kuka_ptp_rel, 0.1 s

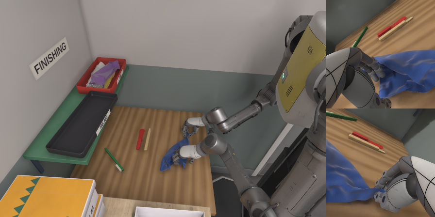R joints -7 18 -50 95 -32 -50 71, 431 -99 33, 11 10 -99, 99 -6 11, 0, tips 19 49 131, 26 61 136, 7 59 135, -11 55 132. L joints 1 21 -63 99 -28 -70 86, 407 79 40, 3 -6 -100, -98 -19 -2, 47, tips 14 -19 134, 25 -83 135, 6 -82 135, -12 -83 132. Torso joints 938. Base. Camera 363 647 885, 22 -71 -66, -94 -33 4

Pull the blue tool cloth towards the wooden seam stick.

L: PTP_REL {A1 -0.01, A2 -0.13, A3 0.01, A4 -0.89, A5 -0.21, A6 0.69, A7 0.38}
L: GRIP(47.2)
